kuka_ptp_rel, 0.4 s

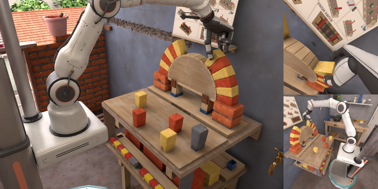R joints 12 26 71 -18 51 -27, 783 -156 361, 0 -22 -97, 100 -1 0, 56, tips 21 27 177, 34 104 178, 9 104 178, -14 61 79, -31 59 72. Torso joints 538. Base. Camera -155 -823 709, 52 72 -46, 81 -58 -1

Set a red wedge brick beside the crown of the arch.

PTP_REL {A1 3.55, A2 -2.02, A3 -2.09, A4 6.57, A5 2.27, A6 -5.41}
GRIP(69.2)
SET_thumb({thumb_x -0.1, thumb_y -5.8, thumb_z 0.0})
SET_index({index_x 0.0, index_y 6.5, index_z 0.0})
SET_middle({middle_x 0.0, middle_y 6.9, middle_z 0.1})
SET_ring({ring_x 0.3, ring_y -6.2, ring_z 9.5})
SET_little({little_x 0.3, little_y -3.0, little_z 6.9})
